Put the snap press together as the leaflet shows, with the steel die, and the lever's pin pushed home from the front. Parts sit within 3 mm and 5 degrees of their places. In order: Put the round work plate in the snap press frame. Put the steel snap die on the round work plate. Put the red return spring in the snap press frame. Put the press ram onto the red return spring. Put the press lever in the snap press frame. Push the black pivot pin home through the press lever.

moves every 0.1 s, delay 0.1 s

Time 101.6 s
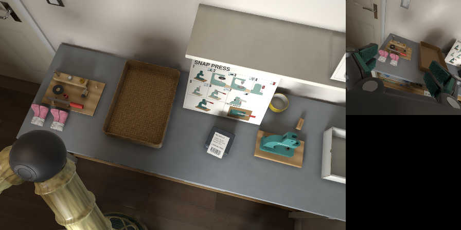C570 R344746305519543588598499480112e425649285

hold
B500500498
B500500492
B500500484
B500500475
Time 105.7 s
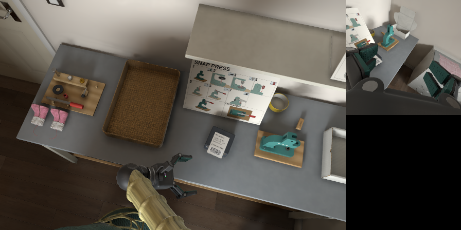C570 R523746289590543508510499401112e529649206

B557500500
B549500500
B538500500
B526500500
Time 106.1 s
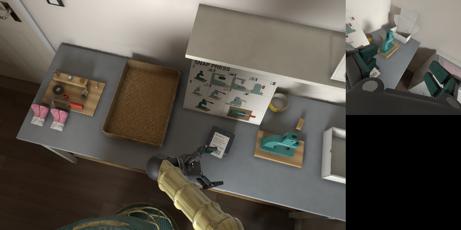C570 R545746297590543508510498401112e548649213

hold
B503500503
B500500509
B500500516
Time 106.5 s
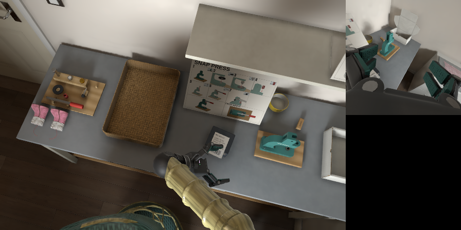C570 R545745298590543510511499401112e551649215

B499500522
B499500529
R498499500 B499500535
B499500541
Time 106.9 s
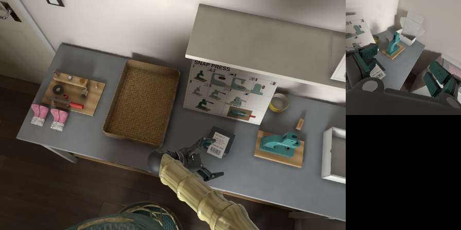C570 R537746305589543517519499402112e550649223

B500500547
B500500553
R499500501 B500500558
B500500563
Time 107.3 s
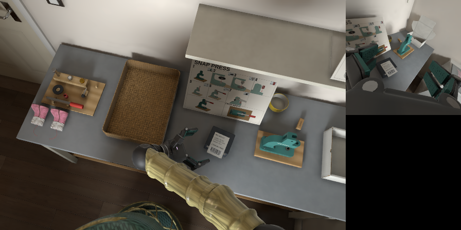C570 R521746317585543530534499406112e547649238

B500500568
B500500572
B500500574
B500500578
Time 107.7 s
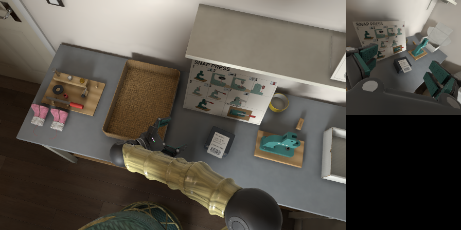C570 R497746329577543547553498415112e539649257

B500500580
B500500583
R499500500 B500500585
B500500585
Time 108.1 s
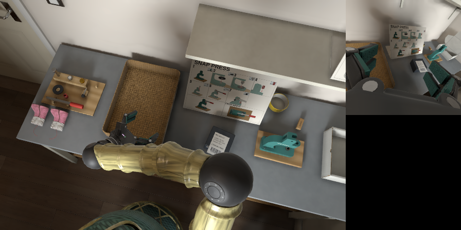C570 R466746335563543565572498431112e525649276

B500500586
B500500587
B500500585
B500500584
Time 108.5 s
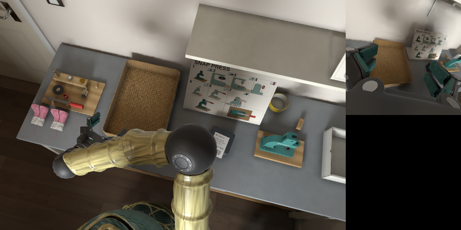C570 R434746334544543578587498451112e505649291

B500500583
B500500580
B500500577
B500500574
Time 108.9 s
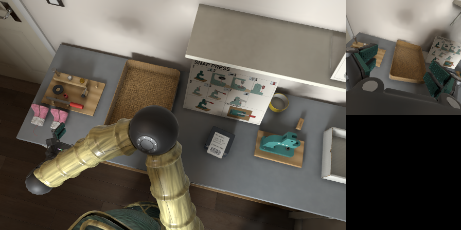C570 R401746324522543587597498477112e484649301

B500500571
B500500566
R501500500 B500500561
B500500556
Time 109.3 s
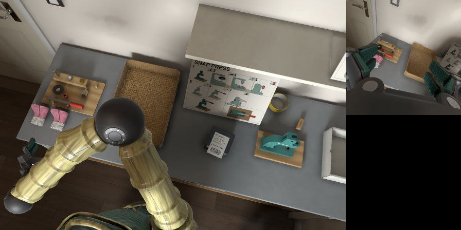C570 R382746313506543590600498494112e465649305

B500500551
B500500546
B500500540
B500500534
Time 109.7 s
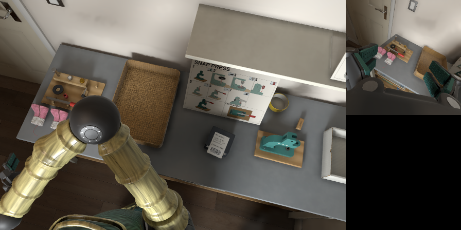C570 R369746302494543590600498508112e452649306

B500500527
R501500501 B500500520
B500500514
B500500508
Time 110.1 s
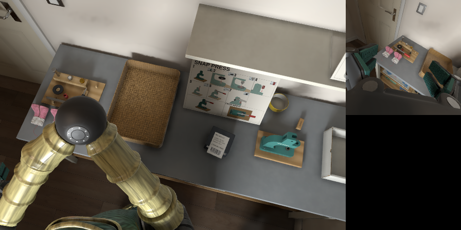C570 R363746297488543589599498514112e446649306

hold
hold
R500500501
R499502505
R499505510499500500500
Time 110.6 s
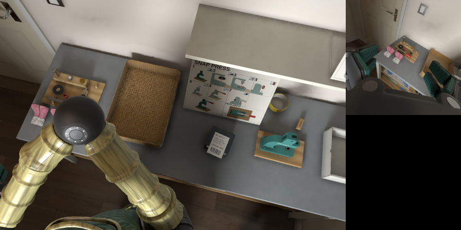C570 R362746297487543589599499515112e445650306

R497510520498500500500
R496514530498500500500
R495518539498500500500
R494522544497500500494
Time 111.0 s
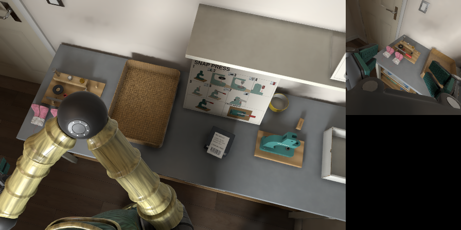C570 R361751307488545588599499515112e447653314

R494523547497501500500
R494522547497500500492
R494522546497500500500
R493522547497500500494
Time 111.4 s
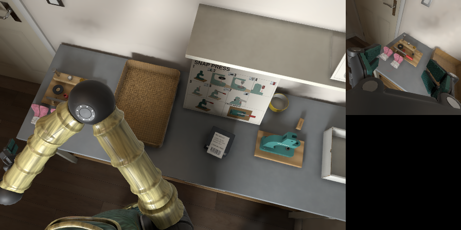C570 R359760327488549586599499514100e450661325

R493523547498500500500
R494523547498500500495
R494522547498500500500
R494521547497500500494
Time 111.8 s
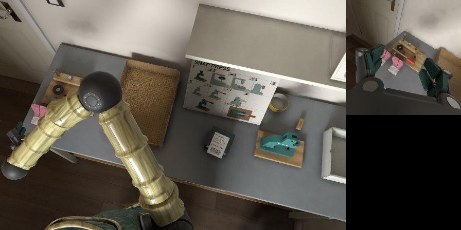C570 R356770347490552584599499513090e452670335

R494522547
R494522547498500500494
R493522546498500500500
R493523546498500500500
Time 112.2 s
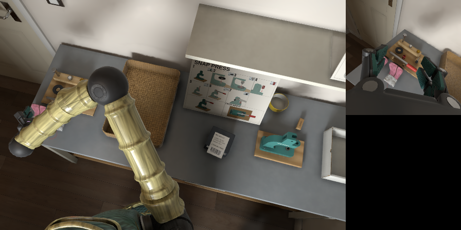C570 R354780368491556583599499512078e454679344

R493523546498500501500
R493523547498499501500
R494524547497499500500
R493524546497500500497
